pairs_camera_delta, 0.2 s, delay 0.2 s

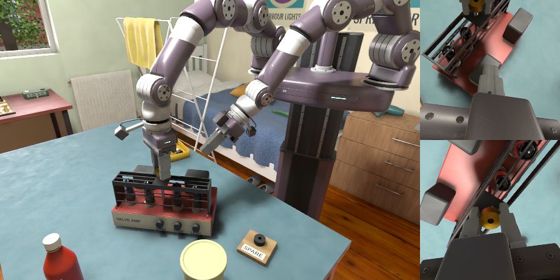R -130 84 689, -1 89 45, 58 37 -72, 30. L -12 28 754, -69 72 12, -31 -44 84, 0. Base. Camera 573, 1 -89 -45

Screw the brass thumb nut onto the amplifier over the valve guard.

R: position x=+0 y=+10 z=+5 rotation rx=-0.1 ry=+0.0 rz=+0.1 grip=-15 | L: position x=+0 y=+0 z=+0 grip=+1
